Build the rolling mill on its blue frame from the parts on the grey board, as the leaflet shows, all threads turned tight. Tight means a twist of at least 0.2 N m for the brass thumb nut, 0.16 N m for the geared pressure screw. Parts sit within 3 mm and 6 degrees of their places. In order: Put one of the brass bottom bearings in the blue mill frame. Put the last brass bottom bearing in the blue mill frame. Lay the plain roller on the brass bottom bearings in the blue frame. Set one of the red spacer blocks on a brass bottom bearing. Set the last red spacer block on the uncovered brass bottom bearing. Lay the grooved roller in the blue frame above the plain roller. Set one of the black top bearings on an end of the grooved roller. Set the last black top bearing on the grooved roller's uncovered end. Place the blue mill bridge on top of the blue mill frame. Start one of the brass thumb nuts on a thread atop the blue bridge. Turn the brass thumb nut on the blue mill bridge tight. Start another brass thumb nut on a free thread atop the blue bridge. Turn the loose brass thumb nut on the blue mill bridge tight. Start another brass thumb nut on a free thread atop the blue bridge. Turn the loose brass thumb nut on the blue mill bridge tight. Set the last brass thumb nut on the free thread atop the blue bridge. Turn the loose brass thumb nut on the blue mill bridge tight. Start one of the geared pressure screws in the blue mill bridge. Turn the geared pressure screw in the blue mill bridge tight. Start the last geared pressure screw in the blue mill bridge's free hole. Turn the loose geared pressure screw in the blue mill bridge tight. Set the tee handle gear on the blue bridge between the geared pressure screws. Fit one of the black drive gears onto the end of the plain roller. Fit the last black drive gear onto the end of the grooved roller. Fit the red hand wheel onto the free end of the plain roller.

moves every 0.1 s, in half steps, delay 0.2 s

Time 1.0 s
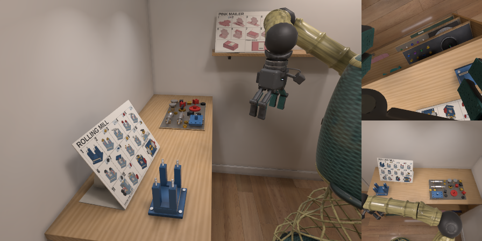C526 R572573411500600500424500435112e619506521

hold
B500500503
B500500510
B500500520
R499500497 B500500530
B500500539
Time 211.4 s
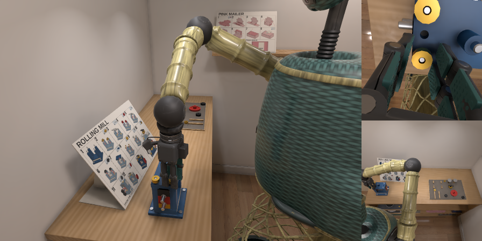C526 R492616380501600500505500600032e518516490

R500502500500396500500
R500500500500396500500
R502500501500398500500
R500500500500398500500
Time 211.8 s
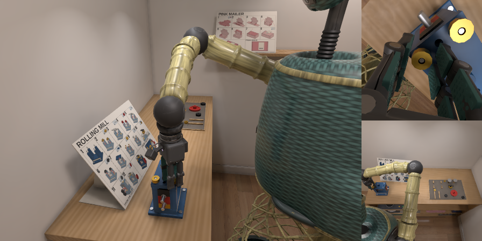C526 R492616380501600500440500580032e516526494

R501500498500398500500
R501500498500396500500
R501502498500398500500
R500500500500398500500
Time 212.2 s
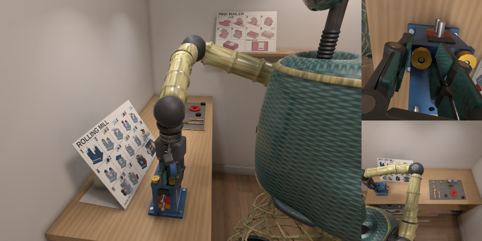C526 R492616380501600500400501505032e514534496

R500500500500398500500
R500500500500398500500
R500500500500398500500
R500500500500396500500
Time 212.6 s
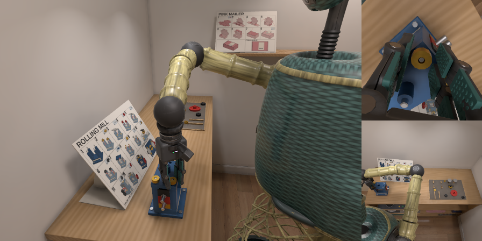C526 R492616380501600500419500441032e512540497

R502500501500404500500e496530505
R500500500500424500500
R500500500500446500500
R501500498500474500500
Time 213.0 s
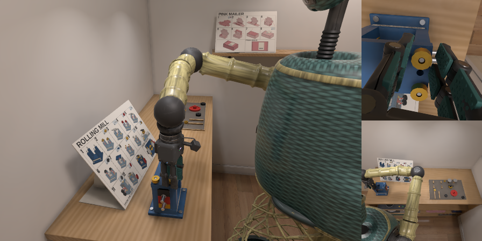C526 R492616380501600500481500402032e512546498

hold
R500500500
R500500500500500500480
hold
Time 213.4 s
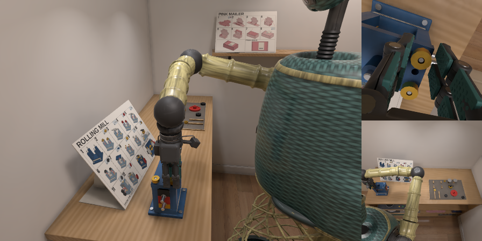C526 R492616380501600500488500401032e511547498

hold
R500500500
R500500500500506500500
R500500500500526500500
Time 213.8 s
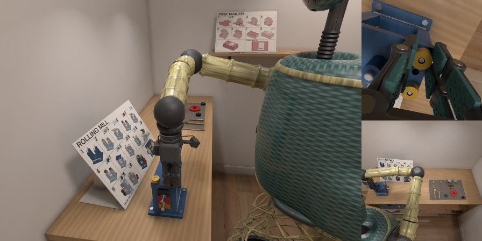C526 R492616380501600500488500401020e511547498

R500500500500550500500
R500500500500574500500
R500500500500592500500
R500500500500598500500e504478497
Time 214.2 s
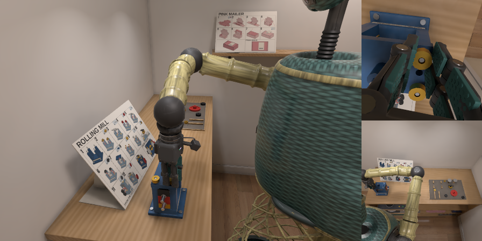C526 R492616380501600500454500411020e512544498

R500500500500600500500
R500500500500600500500
R500500500500598500500
R500500500500598500500
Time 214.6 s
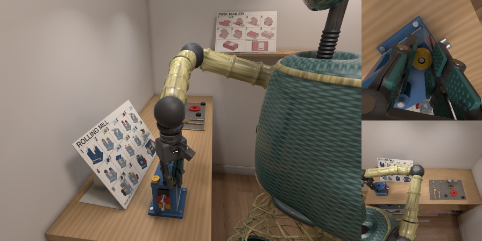C526 R492616380500600500403500476020e513538497

R500498500500600500500
R500498500500600500500e506472492
R500498500500600500500
R500498500500600500500
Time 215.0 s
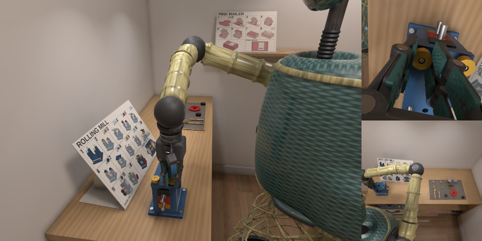C526 R492616380500600500413500550020e514532496

R500498500500600500500
R500498500500600500500
R500498500500598500500
R501498498500598500500
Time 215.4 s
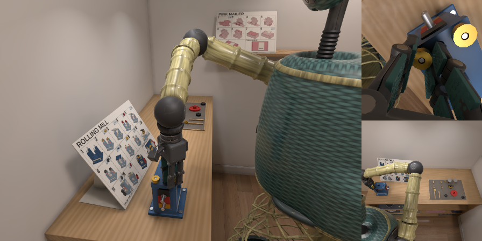C526 R492616380500600500472500596020e516523493

R501498498500600500500
R501498498500600500500
R501498498500600500500
R501498498500600500500
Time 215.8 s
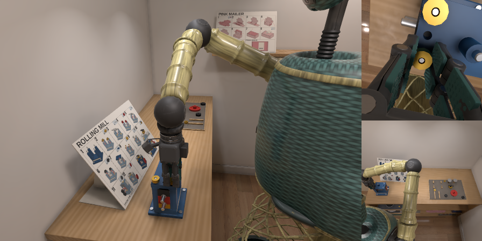C526 R492616380500600500536500593020e519514489

R501498498500596500500
R501498498500578500500
R501498498500556500500
R501498498500532500500
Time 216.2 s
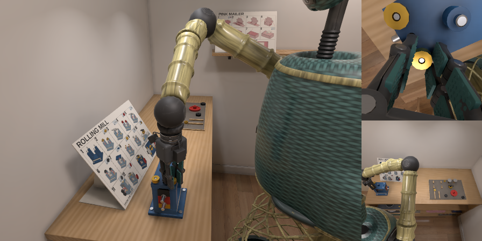C526 R492616380500600500586500552023e523504483

hold
hold
R501498498500528500500
R501498498500550500500
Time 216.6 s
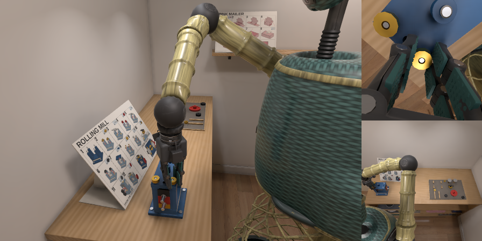C526 R492617380500600500593500536021e524502482

R501498498500536500500
hold
hold
R501498498498502499511
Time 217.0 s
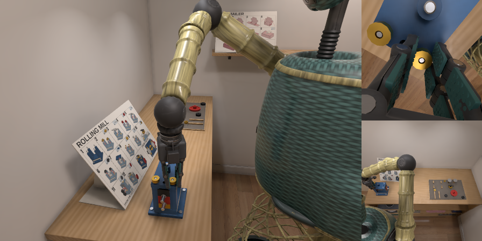C526 R492617380500600501599500516020e526498479

hold
R500498500500500500500
hold
hold
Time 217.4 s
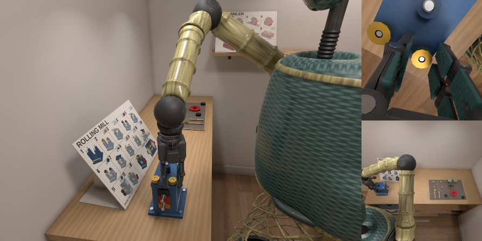C526 R492616380500600500599500515032e526498479

hold
R500488500
R500472500
R500450500
R499436506
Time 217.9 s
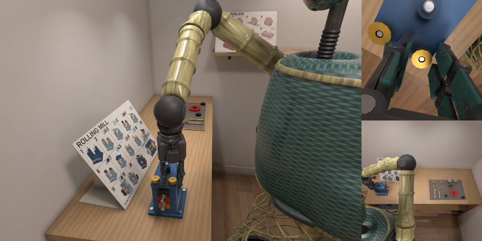C526 R492614380500600500599500515032e527497480

R499446522500498500500
R498470541500494500500
R496492569500484500500
R495508595500474500500e515522594
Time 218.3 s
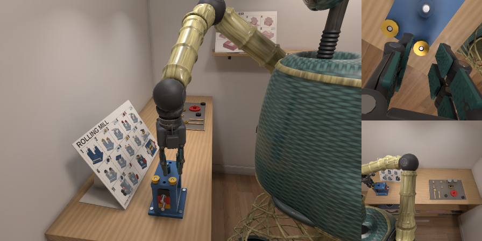C526 R492603383500600500599500517032e531493486

R495514613501464498500
R494516621501456498500
R493516623500452500500
R493518623502452501500
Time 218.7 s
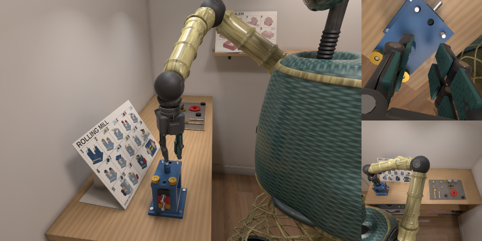C526 R490605408500600500591500542032e536499509

R494516621502452501500
R494516621502452501500
R493518623503452499500
R493516623503452499500e554548592
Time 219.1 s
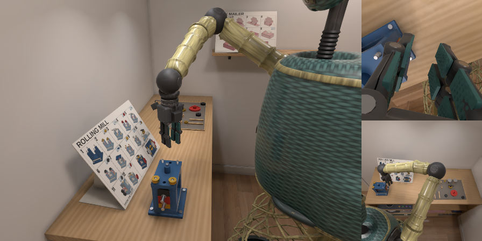C526 R489609435500600500569500572032e545508533

R494516621500454500500
R492518620500454500500
R491518622502452501500
R492516620502452501500
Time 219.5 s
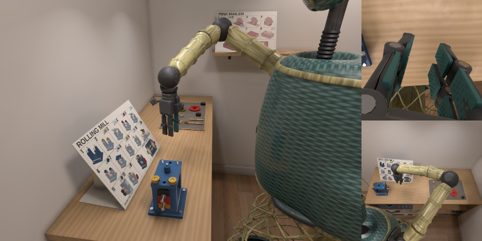C526 R487612459500600499543501590032e559518553

R492516620502452501500
R494518621503454499500
R494518621503454499500e560540551
R492516620502452501500
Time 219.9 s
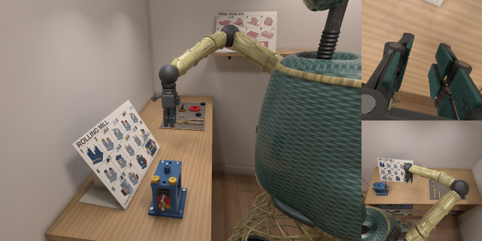C526 R485617489500600500503500600032e573527566

R492518620502452501500
R493518623502452501500
R494518621500452500500
R494518621500452500500
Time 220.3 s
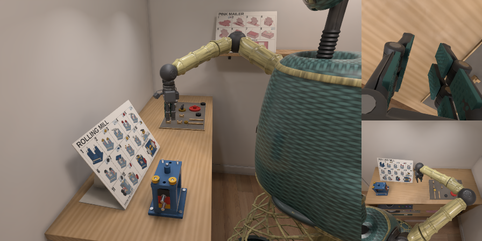C526 R484621516500600500467500595032e586535575

R492518620502452501500e536536522
R492518620502452501500
R492520620502452501500
R492518620502454501500
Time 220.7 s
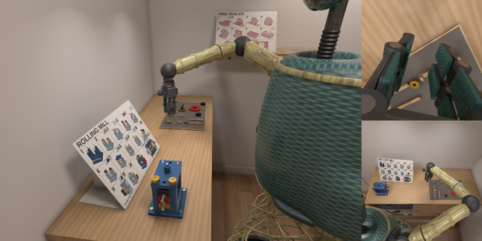C526 R482625543500600499435501576032e595543580

R492520620502452501500
R492518620502452501500
R493518618502456501500
R493518614502464501500
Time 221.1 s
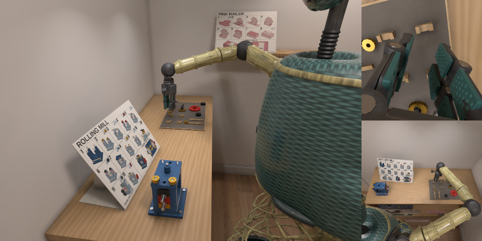C526 R481629567500600499415501552032e598548582

R492516596502478501500
R492516574504490502500
R493516543504496502500
R497518516
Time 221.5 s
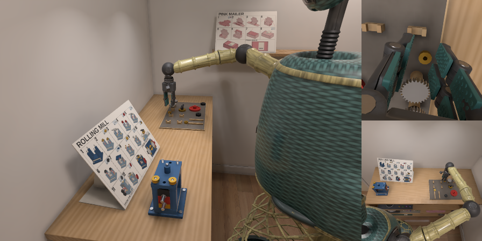C526 R479634592500600499405501532032e597552583

R499512502
R499504497
hold
hold
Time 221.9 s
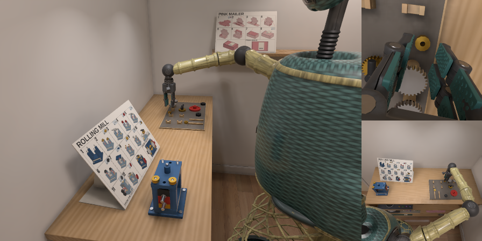C526 R479636595500600500405500531032e597554583

hold
hold
R497498496
hold
hold
